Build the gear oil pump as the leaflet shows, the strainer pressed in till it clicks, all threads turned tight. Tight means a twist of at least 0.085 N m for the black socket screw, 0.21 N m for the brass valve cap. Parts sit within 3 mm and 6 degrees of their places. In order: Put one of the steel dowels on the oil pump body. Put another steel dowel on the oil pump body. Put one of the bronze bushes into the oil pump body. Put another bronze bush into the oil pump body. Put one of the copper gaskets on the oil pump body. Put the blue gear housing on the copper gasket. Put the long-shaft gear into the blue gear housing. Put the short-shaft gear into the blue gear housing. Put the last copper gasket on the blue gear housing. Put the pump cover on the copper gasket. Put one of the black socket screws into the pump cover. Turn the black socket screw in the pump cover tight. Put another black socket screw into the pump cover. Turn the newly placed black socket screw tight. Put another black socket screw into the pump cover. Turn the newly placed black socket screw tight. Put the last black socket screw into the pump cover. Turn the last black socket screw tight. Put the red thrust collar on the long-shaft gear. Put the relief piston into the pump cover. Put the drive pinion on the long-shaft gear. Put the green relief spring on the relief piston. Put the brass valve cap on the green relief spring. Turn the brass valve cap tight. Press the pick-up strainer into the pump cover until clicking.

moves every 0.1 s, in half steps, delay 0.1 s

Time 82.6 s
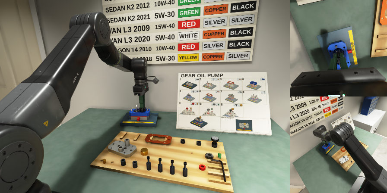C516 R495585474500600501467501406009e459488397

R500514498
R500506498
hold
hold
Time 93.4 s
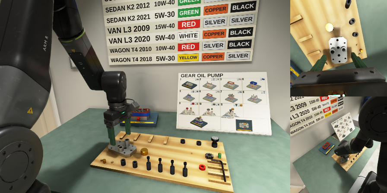C516 R474590400500600500445500416082e449451362

R500500498
R500514498
R500530498
R500542498
R500544498
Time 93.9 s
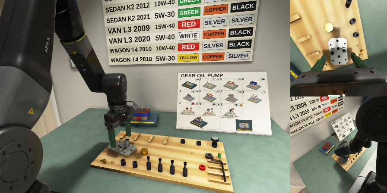C516 R474593400500600500445500416082e450453365

R498536498
R498524498500500500500
R498510498
hold
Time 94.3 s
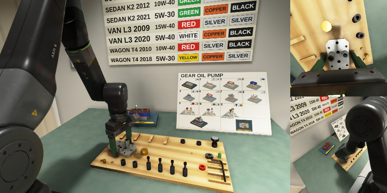C516 R474601400500600500445500416082e451458372

hold
R500500500500500500476
hold
hold
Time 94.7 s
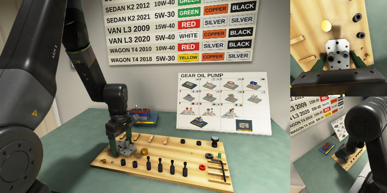C516 R474602400500600500445500416082e451458372

hold
hold
hold
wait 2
R498478500
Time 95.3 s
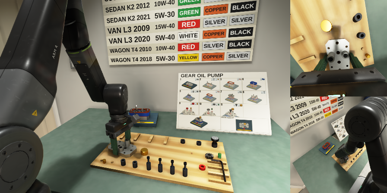C516 R474602400500600500445499416068e451458372

R500454504
R504434519500496500500
R510426541500492500500
R515436568500488500500
